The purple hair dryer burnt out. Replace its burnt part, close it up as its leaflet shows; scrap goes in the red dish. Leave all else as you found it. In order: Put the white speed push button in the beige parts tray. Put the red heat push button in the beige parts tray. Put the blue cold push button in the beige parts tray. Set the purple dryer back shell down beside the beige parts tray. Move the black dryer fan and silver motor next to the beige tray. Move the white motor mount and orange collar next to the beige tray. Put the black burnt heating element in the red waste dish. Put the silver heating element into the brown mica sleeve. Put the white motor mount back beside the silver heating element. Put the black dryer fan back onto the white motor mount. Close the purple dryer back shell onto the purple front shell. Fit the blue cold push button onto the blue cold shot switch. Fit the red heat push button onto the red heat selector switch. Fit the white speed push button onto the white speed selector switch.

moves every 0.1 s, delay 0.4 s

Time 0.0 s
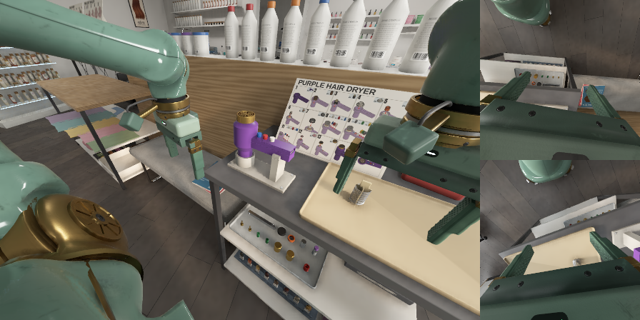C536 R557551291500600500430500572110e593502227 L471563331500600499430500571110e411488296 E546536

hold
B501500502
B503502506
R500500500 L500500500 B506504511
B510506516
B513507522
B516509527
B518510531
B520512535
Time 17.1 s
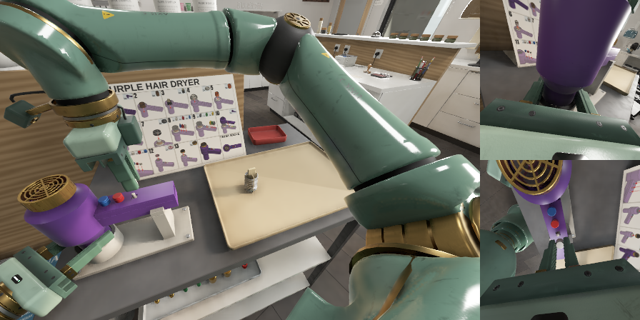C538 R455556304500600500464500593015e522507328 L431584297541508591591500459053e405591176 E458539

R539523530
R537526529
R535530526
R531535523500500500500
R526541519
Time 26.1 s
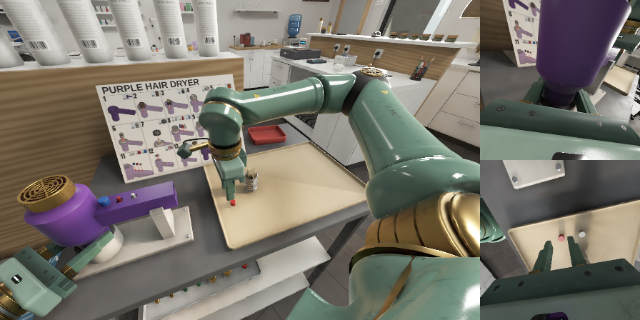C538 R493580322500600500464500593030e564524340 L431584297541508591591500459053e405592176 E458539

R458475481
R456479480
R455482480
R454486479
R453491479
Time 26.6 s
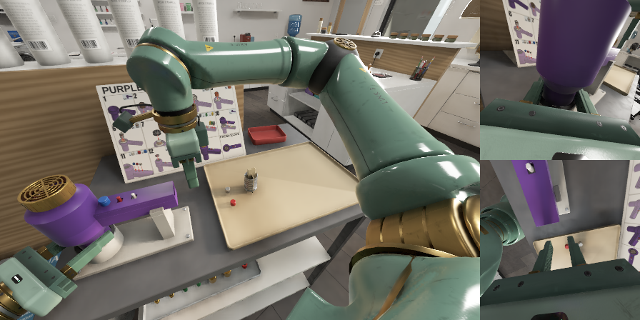C538 R475563314500600500464500593030e546515338 L431584297541508591591500459053e405592176 E458539

R456499481
R462509483
R474515489
R488518496
R497514500
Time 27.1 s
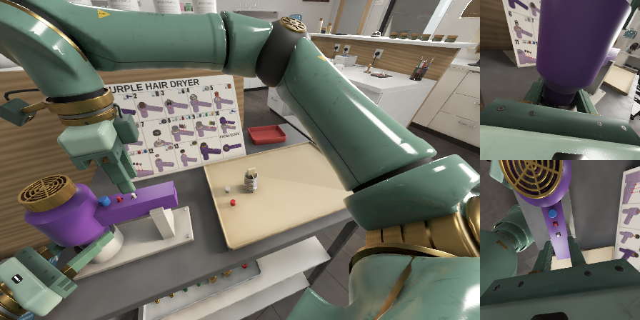C538 R450556302501600500464501593030e521508328 L431584297541508591591500459053e405592176 E458539

R500507500
hold
hold
R501500500500500500478
hold
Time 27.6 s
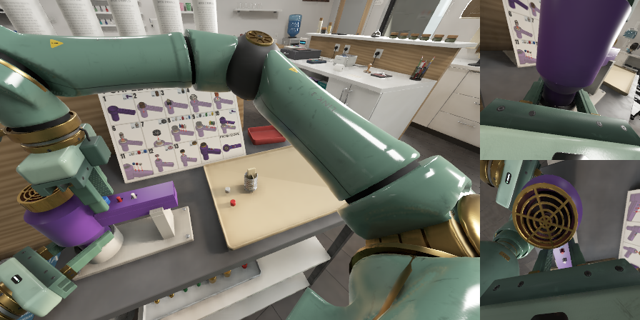C539 R441563297500600500464500593030e509512323 L431584297541508591591500459053e405592176 E458539

R500499500
hold
hold
hold
R500494500
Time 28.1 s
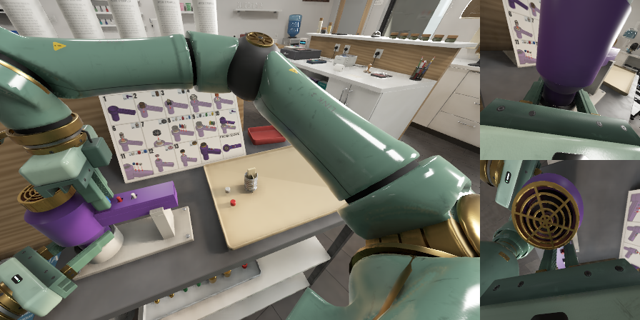C538 R441563298500600500464500593015e509512323 L431584297541508591591500459053e405592176 E458539

R500489500
R501485500
R500487500
R500491500
hold
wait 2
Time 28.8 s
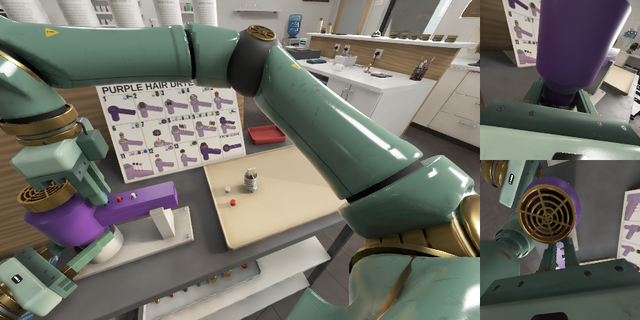C538 R441559298500600500464500593015e510510322 L431584297541508591591500459053e405592176 E458539

R512496502
R525493505
R539495509
R548502511
R552507512
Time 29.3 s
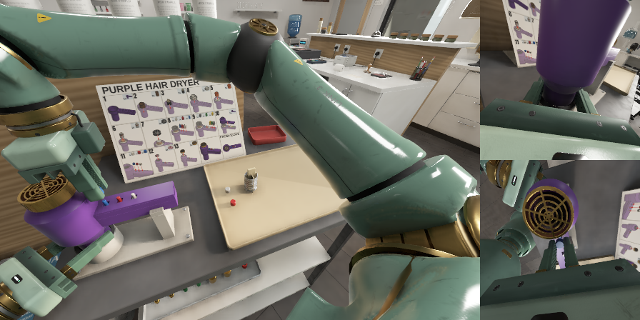C538 R442557298500600500464500593015e510509322 L431584297541508591591500459053e405592176 E458539

R552511512
R551514511
R550518511
R548522510
R545526509
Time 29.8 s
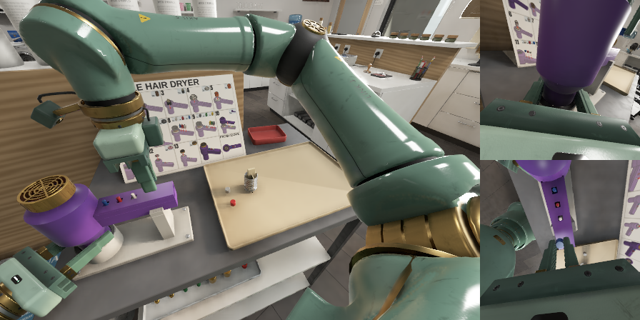C539 R465557304499600500464500593015e529509332 L431584297541508591591500459053e405592176 E458539

R542531509
R538536508
R531542506
R523545504
R513541502
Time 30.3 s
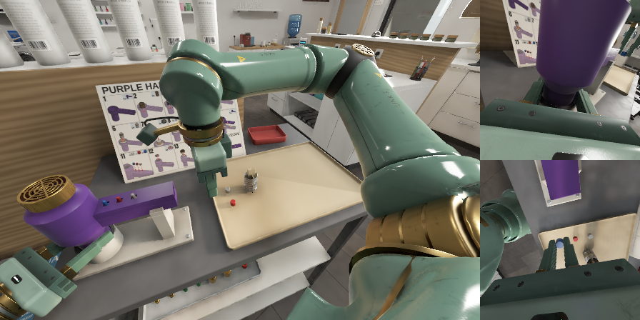C539 R490569310499600500464500593015e555517339 L431584297541508591591500459053e405592176 E458539

R505535500
R501525500
R501515500
R501507500
hold
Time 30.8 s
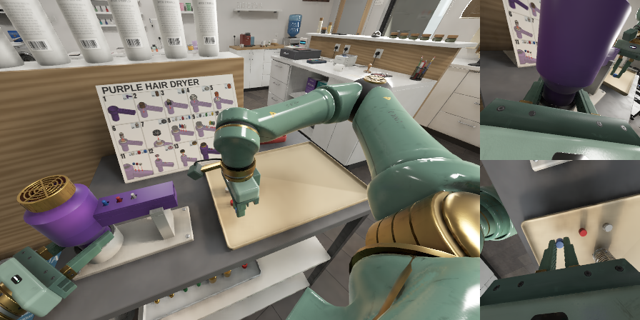C539 R503594313500600500464500593015e570532340 L431584297541508591591500459053e405592176 E458539

hold
R500500500500500500515
hold
hold
hold
R500492499500500500503
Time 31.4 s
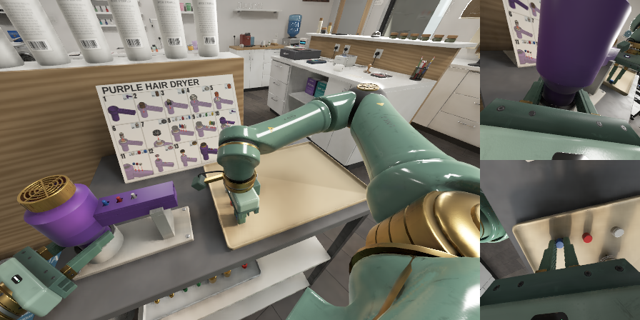C538 R503598313500600500464500593015e570534340 L431584297541508591591500459053e405592176 E458539

R499479499
R494467499500500500511e495482499
R485459497e485475500
R476456494500500500512
R470459492
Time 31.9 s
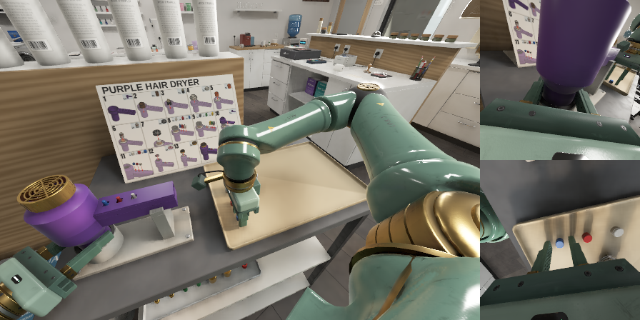C539 R503596313500600500464500593033e571532340 L431584297541508591591500459053e405592176 E458539

R464462491500500500511
R460466490
R458468489500500500512
R457470489
R456473489500500500511
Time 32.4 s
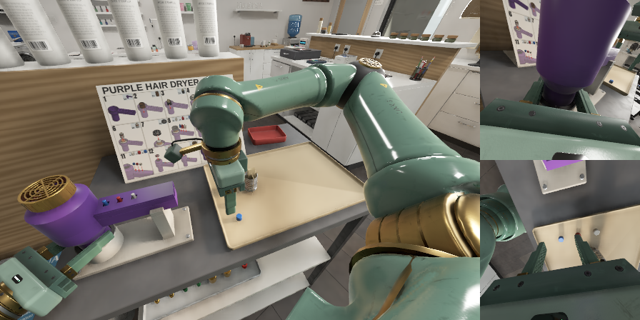C538 R493576311500600500464500593056e561522340 L431584297541508591591500459053e405592176 E458539

R455475489
R454476488500500501512
R454477488
R453479488501500501505
R451481488
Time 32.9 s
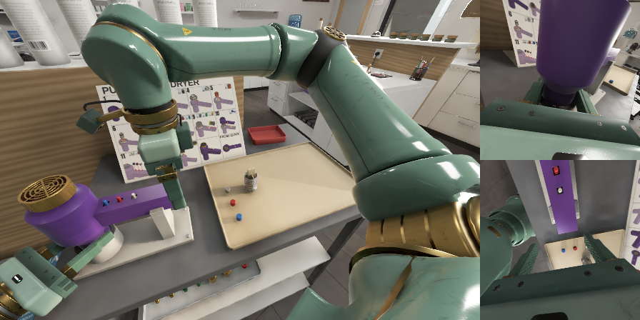C538 R471558304501600500464500593090e537510335 L431584297541508591591500459053e405592176 E458539

R451483489
R452487489500500501500
R461495491
R475505494
R488508498
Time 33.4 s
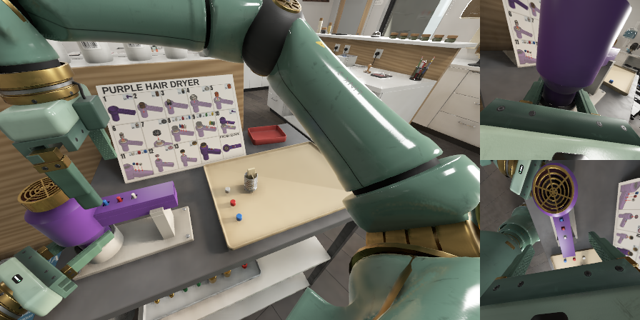C538 R445546297501600500464500593107e513502320 L431584297541508591591500459053e405592176 E458539

R496505500
hold
hold
hold
R500513501
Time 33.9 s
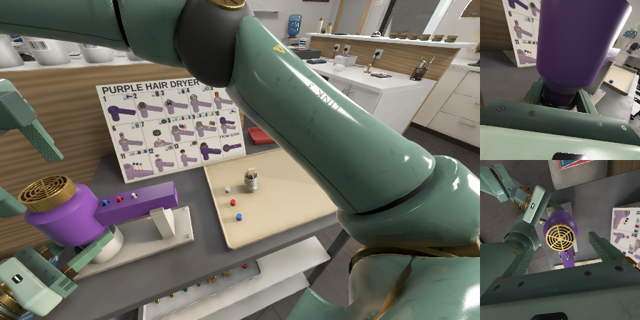C538 R428545292501600500464500593107e498503306 L431584297541508591591500459053e405592176 E458539

R501527500
R501536500
R501537500
R500529500
R500519500
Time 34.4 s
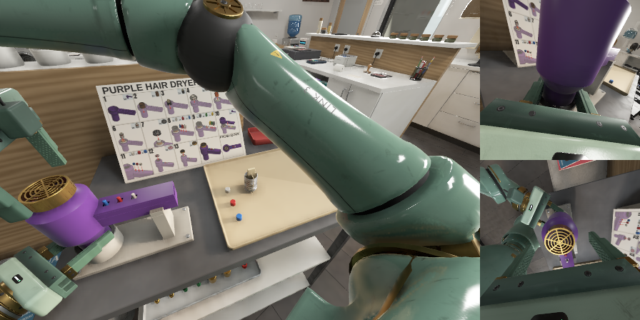C538 R428549293500600500464500593107e498504308 L431584297541508591591500459053e405592176 E458539

R501509499
hold
hold
R500500500500500500467
hold
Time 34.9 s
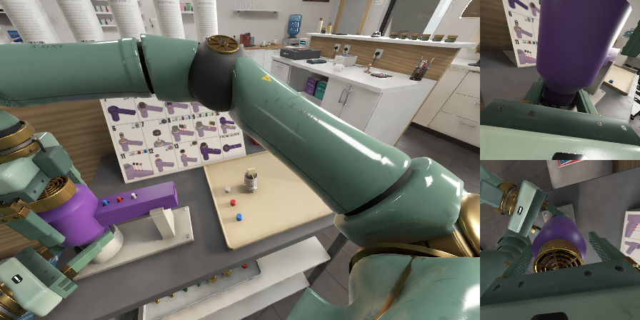C538 R428565293500600500464500593107e498513313 L431584297541508591591500459053e405592176 E458539

hold
L500502499499500501500
hold
hold
R500494500
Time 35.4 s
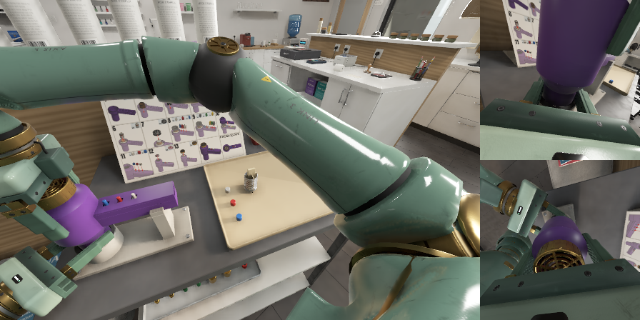C538 R428565293500600500465500594084e498513313 L431584297541508591591500458053e405592176 E458539

R500486500
R500475500
R500473499
R500474499
R501478500
R501487500
R500495500
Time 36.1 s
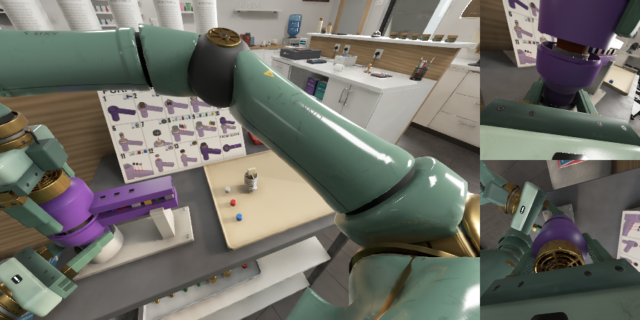C538 R428559293500600500465500594084e498510312 L431584297541508591591500459053e405592176 E458539

hold
hold
R514500504
R530500510
R542500516
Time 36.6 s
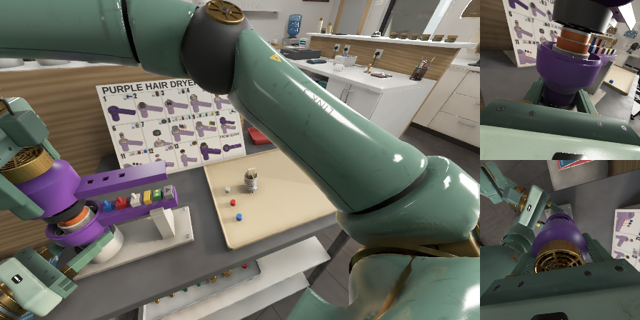C538 R428550293500600500464500593084e498505309 L431584297541508591591500459053e405592176 E458539

R550500518
R554501518
R554502519
R553503519
R553504518
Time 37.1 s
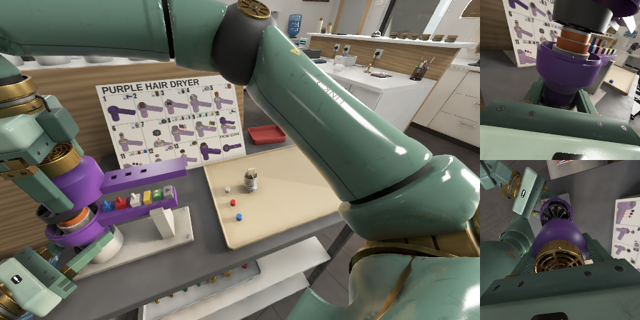C539 R438551297499600500464499593084e508504318 L431584297541508591591500459053e405592176 E458539

R553505518
R553506519
R553507519
R553508518
R552509518
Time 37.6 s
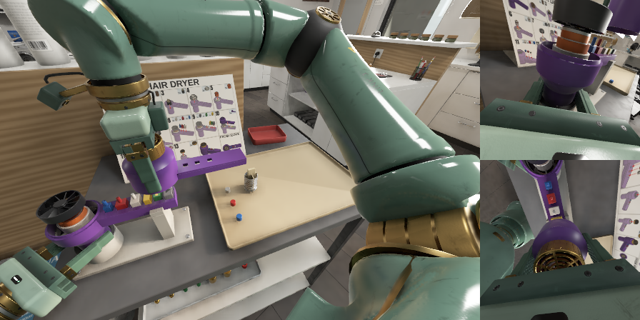C539 R467552308499600500464500593084e536506332 L431584297541508591591500459053e405592176 E458539

R552511518
R551513518
R550515518
R550519517
R549522516
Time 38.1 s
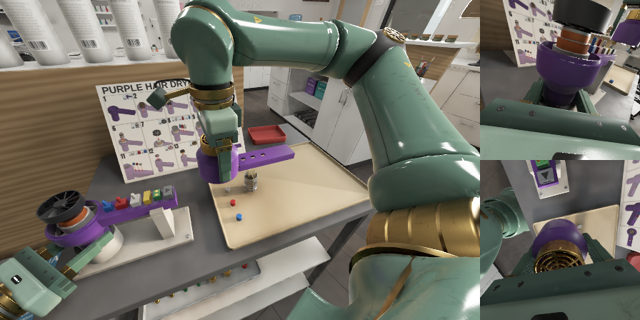C539 R495557319499600500464500593084e566512336 L431584297541508591591500459053e405592176 E458539

R546526516
R542530515
R536537513
R530542510
R519542506
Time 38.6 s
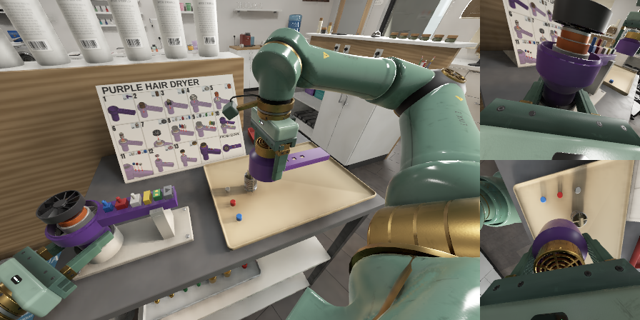C539 R522567329499600500465500594084e594527329 L431584297541508591591500459053e405592176 E458539

R509538502
R503528500500500500500
R501517500
R501507500
hold
